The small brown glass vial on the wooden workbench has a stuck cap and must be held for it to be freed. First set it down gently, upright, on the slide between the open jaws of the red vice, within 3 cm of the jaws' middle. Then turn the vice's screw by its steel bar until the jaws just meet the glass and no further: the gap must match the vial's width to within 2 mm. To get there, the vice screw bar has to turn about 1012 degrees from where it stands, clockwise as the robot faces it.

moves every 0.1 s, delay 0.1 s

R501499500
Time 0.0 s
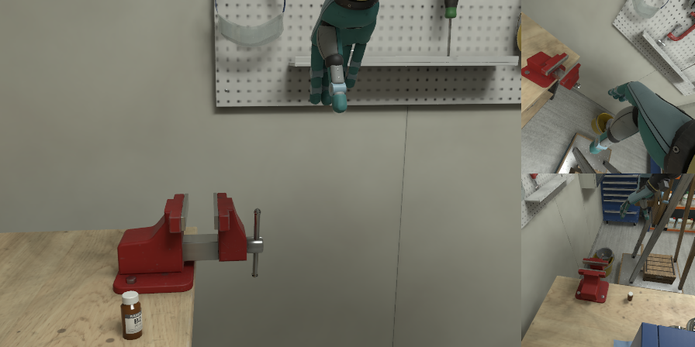C513 R521513425500600500489500599096t515488623i521606624m504606625r487607622l472604602e614428419

Rm500498500
Ri498500500m500481499r500489501l500498501
R501499499i496500500m500456485r500458494l502476507
Ri495500500m502444462r502436467l506446496
Rm502457456r503447447l507438468
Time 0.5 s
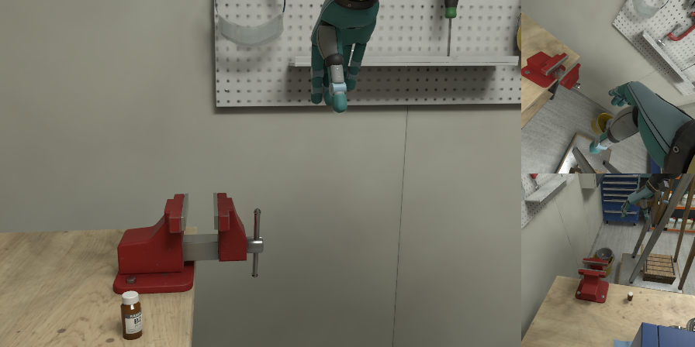C513 R521513425500600500489500599087t515488623i518605624m504574618r487579621l473591608e614428419

Ri498500500m502480467r502475452l504460454
Rm501495486
Rm500499493l501500485
Rm500500495r500500498l501500497
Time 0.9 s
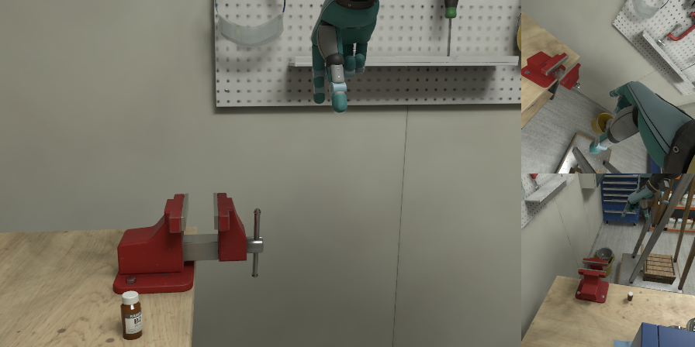C513 R521513425500600500489500599072t515488623i516605624m506543579r490540568l478539564e614428419

Rl501500498
Re498501509
Rl500500498e496501514
Rl500500498e496502518
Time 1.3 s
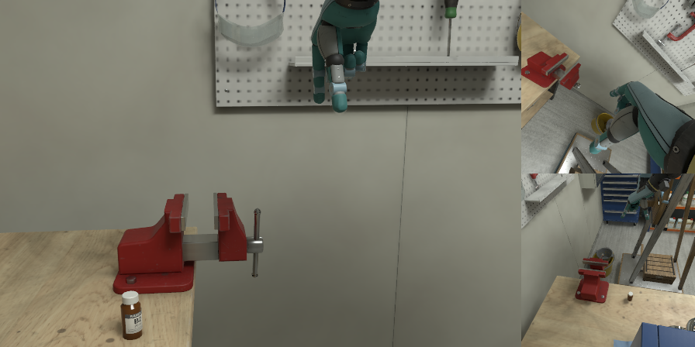C513 R521513425500600500489500599072t515488623i516605624m506543574r490540567l479539562e614428420

Re496502517
R496502499500499500500t500503501i499498501e492505515
R483507496500496500500t500506501i499494501e483510510
R468514493500492500500t500509501i500491501e472517505
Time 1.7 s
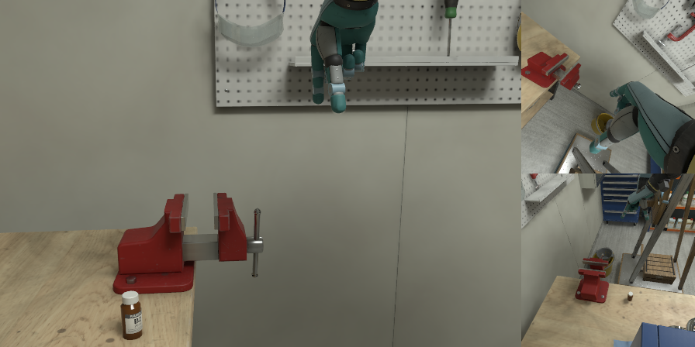C513 R521513425500600500489500599070t515489623i515604624m506543574r490540567l478539560e612429426

R454520490500489500500t500510501i500491501e463524502
R447525488500487500500t500510500i500492499e456531504
R443528487500486501500t500511500i500492499e452538510
R442530487500486501500t500511500i500491500e450544517
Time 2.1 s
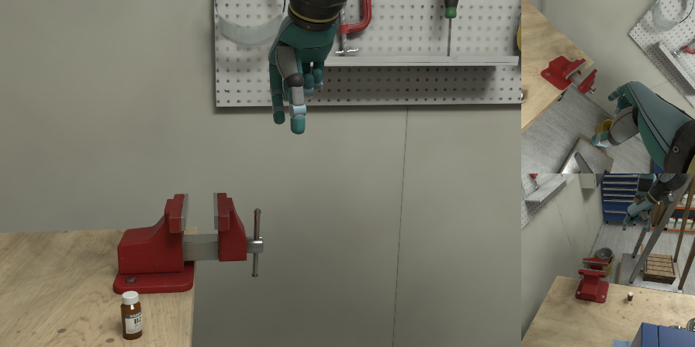C513 R505520421501600500476500597051t515501625i515591626m506543574r490540567l478539560e601436427

R442531488500486501500t500511500i500490500
R443532489500486501500t500504500i500494500
R444534488500486501500t500503500i500495500
R446537488500486501500t500499500i500499500
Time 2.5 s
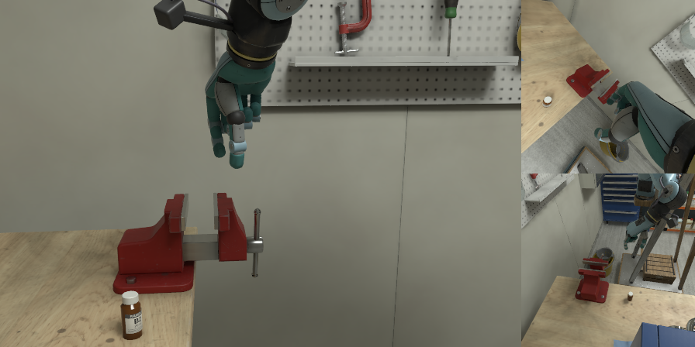C513 R485531417501600500461500592036t515512625i515581625m506543574r490540567l478539560e584452430

R447540489500486501500t500505500i500494500m500500499r500501498l501500499
R450543489500486501500t500501500i500499500m500500501r500500499
R454546490500487501500i500498500m500500501
R460549490500490501500t500501500i500502500m500500501r500500501
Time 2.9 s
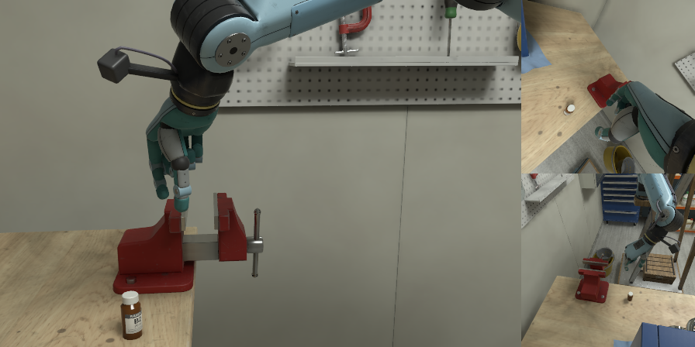C513 R467545413501600500446500584032t515514625i515578625m506543574r490540565l479539559e572468426

R467550493500494501500t500501500
R476548494
R486542496
R493532497500499501500
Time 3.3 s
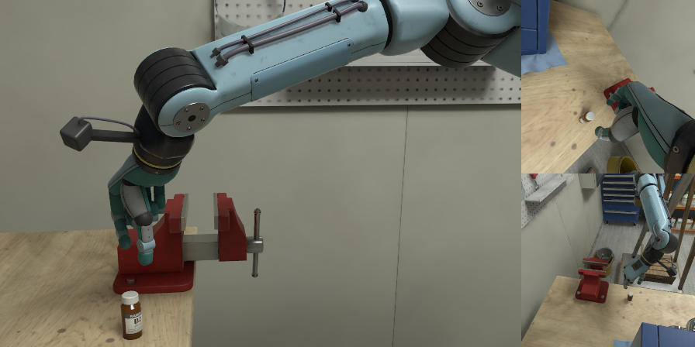C513 R456562411501600500441501581032t515514625i515579625m506543575r490540566l479539559e564487421

R497518499
hold
R501501500
hold
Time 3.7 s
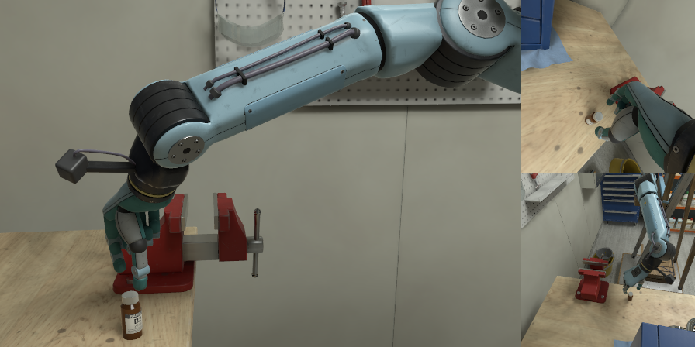C513 R455568410500600500440500580032t515514625i515579625m506543575r490540566l479539559e562493420

hold
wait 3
R502498499
hold
hold
